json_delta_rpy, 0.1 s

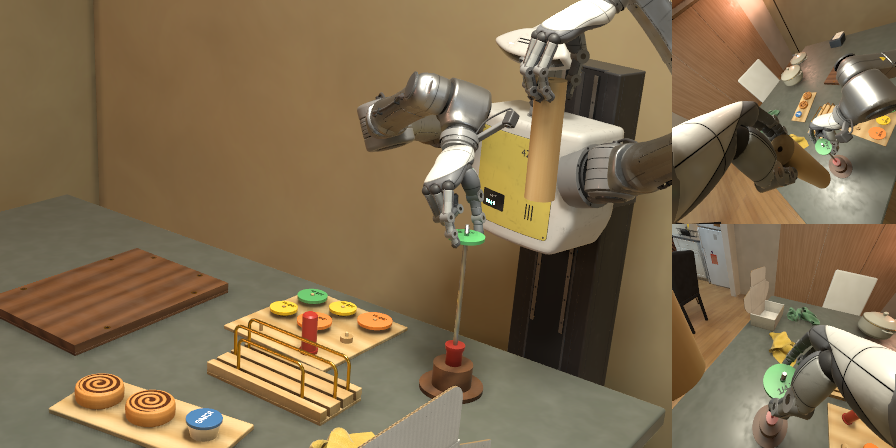R 619 342 284, -7 41 -91, 98 17 0, 36, tips 13 14 134, 16 85 135, 7 48 67, -11 47 60. L 538 411 526, 0 0 -100, -96 27 0, 38, tips 14 -24 134, 26 -78 136, 7 -78 135, -11 -72 131. Base. Camera 1722 1374 822, -59 -73 -34, -79 61 5

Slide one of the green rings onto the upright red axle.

{"right": {"position": {"x": 0.2, "y": -0.2, "z": -10.9}, "grip": 0.20}, "left": {"grip": 0.22}}
